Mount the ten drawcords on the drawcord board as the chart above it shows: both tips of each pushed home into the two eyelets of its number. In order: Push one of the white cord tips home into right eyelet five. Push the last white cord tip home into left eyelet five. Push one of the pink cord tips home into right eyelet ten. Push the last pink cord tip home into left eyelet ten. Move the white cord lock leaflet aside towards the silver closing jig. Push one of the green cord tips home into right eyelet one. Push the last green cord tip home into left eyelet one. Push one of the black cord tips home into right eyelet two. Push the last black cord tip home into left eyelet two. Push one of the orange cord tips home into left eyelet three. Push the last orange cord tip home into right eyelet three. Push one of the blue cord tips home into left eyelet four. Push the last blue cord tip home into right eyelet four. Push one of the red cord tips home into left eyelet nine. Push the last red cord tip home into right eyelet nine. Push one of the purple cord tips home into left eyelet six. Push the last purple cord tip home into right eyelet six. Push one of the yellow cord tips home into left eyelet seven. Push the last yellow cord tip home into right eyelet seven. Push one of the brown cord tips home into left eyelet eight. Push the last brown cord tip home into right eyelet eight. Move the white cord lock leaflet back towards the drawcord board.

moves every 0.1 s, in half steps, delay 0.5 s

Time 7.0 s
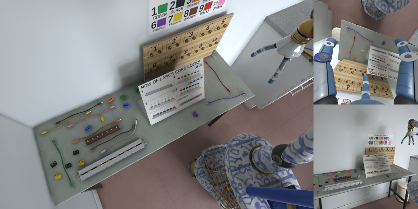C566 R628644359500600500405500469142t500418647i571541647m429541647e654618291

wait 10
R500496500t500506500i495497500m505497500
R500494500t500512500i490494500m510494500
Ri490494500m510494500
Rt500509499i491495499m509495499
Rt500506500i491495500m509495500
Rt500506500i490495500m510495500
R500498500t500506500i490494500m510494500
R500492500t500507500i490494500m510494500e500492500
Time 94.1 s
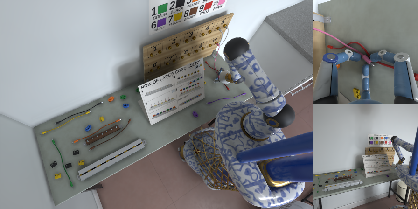C566 R625756416497584554506554416025t500479633i518509631m482510632e587633369

R498500502i501503503
R496498501t500503500i498501502m503499501
R496500501t500505500i496499501m505498500
R498504500t500505500i495498500
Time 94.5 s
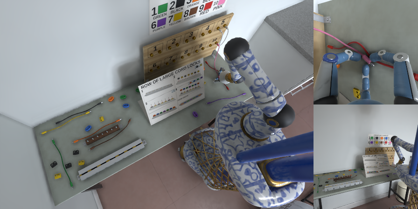C566 R625756416497584554506554416025t500479633i517509632m482510633e587633369

R500506500t500505500i495498500m505497499
R500506500t500504500i496498501m505497500
R500506502t500504500i496498501
R500506502t500504500i496499501m500501500
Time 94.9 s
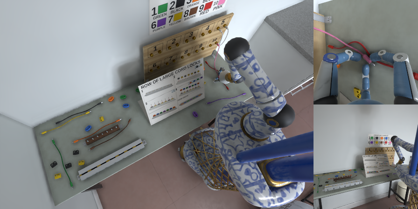C566 R624755416497584554506554416021t500481633i516509633m484509633e587633368

Rt500501499i499501500m502500499
Rt500503498i496499498m506498497
R500500502t500504497i495498496m507497496
R500490502498500500500
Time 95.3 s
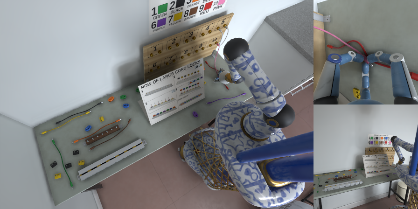C566 R624756416497584554506554416010t500486633i511505632m488506633e587633369

R499474508490500499500i493498496m507497496
R499460510482500499500t500502499m508497495
R500460514478500499500t500502499i492498495m509497495
R502468514478500499500t500503499i491498494m509497494
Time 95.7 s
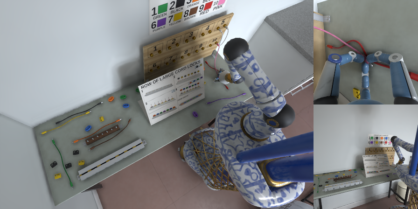C566 R624756416497584554506554416009t500488632i511504632m488505633e587633369

R501480510486500498500i490497494m510496494
R503490504
R500498500t500501500i491498495m508497495
Rt500500501i492499495m507498495
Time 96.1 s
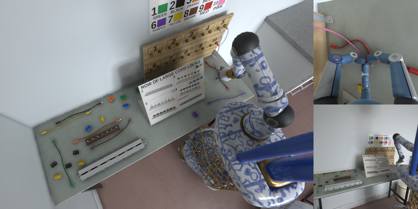C566 R624750417497589545506545411007t500491630i511504633m489505633e596621368

hold
R499494504503496504500
R496488511505492507500t500500499
R493478523508484515500
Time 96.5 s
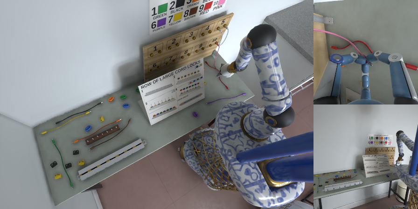C566 R624747418498592539506539408006t500491630i511504633m489505633e603616368

R486468541513476522500
R477458562520472525500
R467450578522470529500t500501500i491498494m509497494
R460446585523472531500t500502500
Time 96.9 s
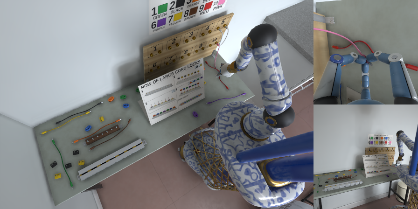C566 R624746420494591541508541409006t500491630i511504633m489505633e604615369

R460442587519476532500i490498494m510497494
R462446574512480529500i490498493
R468452557505484523500m510496493
R478462540501490518500t500503499i490497493e514508510
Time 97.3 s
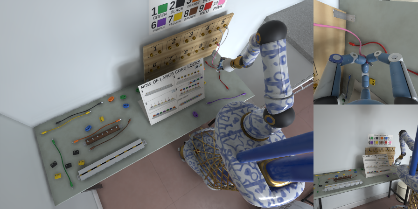C566 R618738432471583548516554417006t500491630i511504633m489505633e614613372

R484474527500494512500t500502500i491498495m509496495
R490486516t500501500i492498495m508497495
R496494511
hold
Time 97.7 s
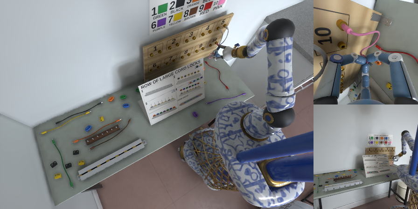C566 R609727448449571549516564425006t500492630i511504633m489505633e622615376

hold
hold
hold
R498500502
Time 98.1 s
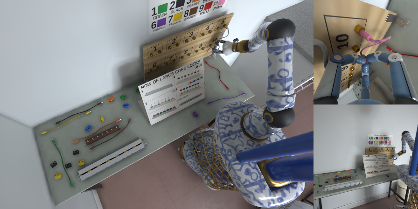C566 R607723452444568548515565425006t500492630i511504633m489505633e623615376

R497500505
R495500509498500500500
R495500509
R495500509
R495500509
R494498511
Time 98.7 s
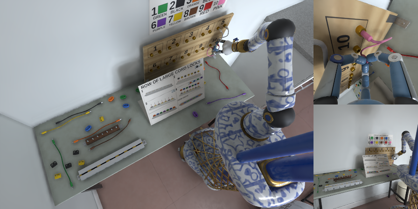C566 R607723452444568548515565425006t500492630i511504633m489505633e623616377

R494498511
R495500509
R497500507
Rt500501500i490497494m509496494
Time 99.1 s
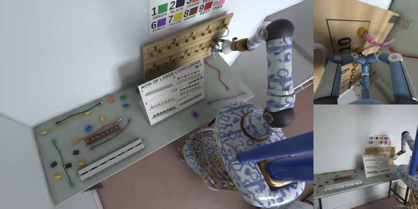C566 R605723454444568547514564425006t500492630i511504633m489505633e622617377

Rt500501500m510495493
R496500503t500502500i489497493
hold
hold
